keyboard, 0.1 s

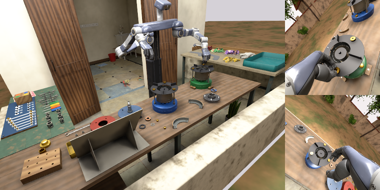R 18 356 1326, 0 100 0, 62 0 -78, 38, tips 15 20 125, 24 73 125, 6 73 126, -10 40 66, -21 39 60. L 613 553 1682, 0 100 1, 1 -1 100, 6, tips 15 -36 124, 24 -57 125, 6 -57 125, -10 -40 66, -22 -39 59. Base. Camera 782, -4 47 88, 100 9 0

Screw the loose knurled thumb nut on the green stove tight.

L> a1 q7
